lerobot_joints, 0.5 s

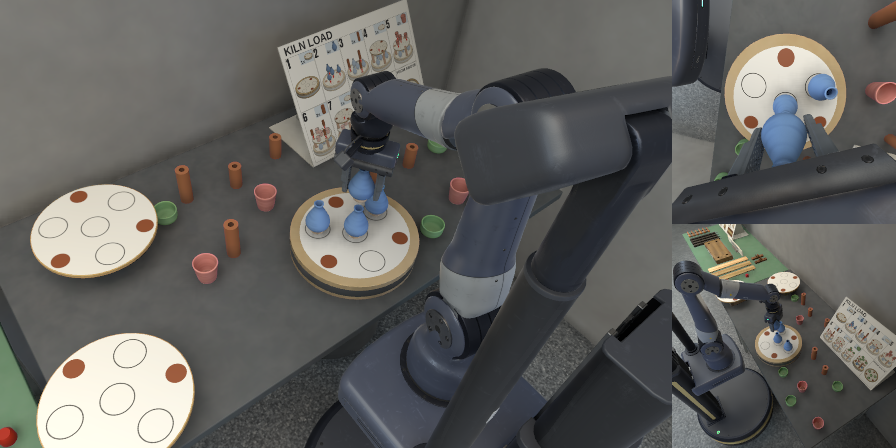R joints 10 12 103 0 65 -134, 392 -56 193, 0 0 -100, 83 56 0, 53. Torso joints 426. Base. Camera -151 501 974, 48 -44 -75, -61 -79 7
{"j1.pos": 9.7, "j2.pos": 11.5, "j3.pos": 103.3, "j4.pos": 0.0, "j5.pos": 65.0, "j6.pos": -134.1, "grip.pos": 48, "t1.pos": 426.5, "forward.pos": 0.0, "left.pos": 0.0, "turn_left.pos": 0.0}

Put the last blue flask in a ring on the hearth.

{"j1.pos": 10.2, "j2.pos": 8.9, "j3.pos": 121.6, "j4.pos": 0.0, "j5.pos": 49.7, "j6.pos": -134.6, "grip.pos": 41, "t1.pos": 426.5, "forward.pos": -0.1, "left.pos": 0.1, "turn_left.pos": 0.0}
